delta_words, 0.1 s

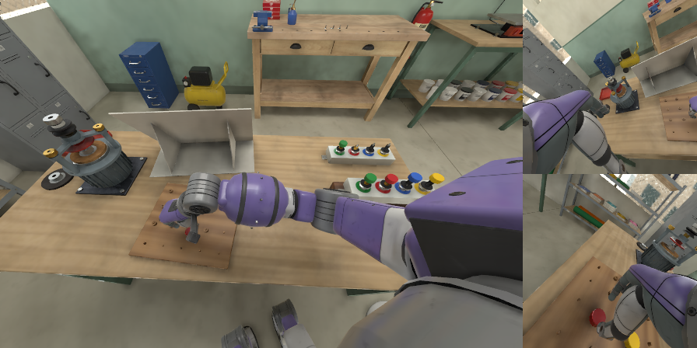R -226 509 186, 0 100 0, -99 0 14, 26, tips 15 19 124, 15 76 125, 7 44 74, -10 40 66. L -456 138 8, 0 100 0, 41 0 -91, 96, tips 15 12 123, 21 -106 124, 4 -106 125, -12 -107 122. Base. Head -24 53. Camera 567, 0 80 60, 100 0 0

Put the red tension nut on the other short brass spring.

R right 3 down 7 near 1 close 1t501499500i500500500m500500499r500500500 B500500500 E499500
